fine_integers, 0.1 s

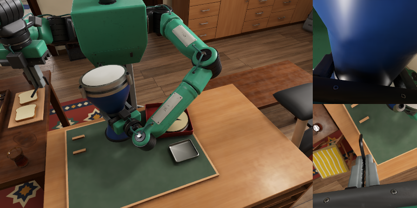R 554 -222 395, 0 1 -100, 21 98 1, 4. L 454 -46 167, -88 -46 9, 47 -89 0, 82. Base. Camera 1113 7 753, -72 14 -68, 23 97 -4
55384,-22243,39502,-3343,-31208,-85,384,45447,-4582,16668,18530,4601,-20307,8244,0,0,0

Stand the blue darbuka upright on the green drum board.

55328,-22234,39541,-3345,-31213,-87,0,45131,-5725,16436,18655,4351,-20497,7269,12,-1,0
